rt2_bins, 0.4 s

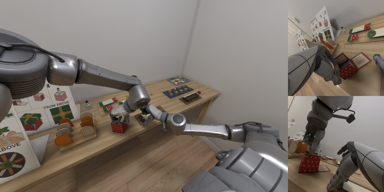R 517 -235 70, 56 52 -65, 72 8 69, 73, tips 9 -10 133, 16 112 134, 7 47 80, -11 44 71. L 516 -118 82, 3 4 -100, -65 -76 -5, 9, tips 17 -32 122, 18 -69 123, 7 -47 80, -11 -44 71. Base. Camera 131 -48 513, 72 -41 -56, -50 -87 0

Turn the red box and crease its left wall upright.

0 128 128 128 128 128 128 75 128 128 128 128 128 128 128 128 128 128 128 128 127 126 128 128 127 146 232 128 128 128 128 128 128 128 128 128 128 128 128 128 128 128
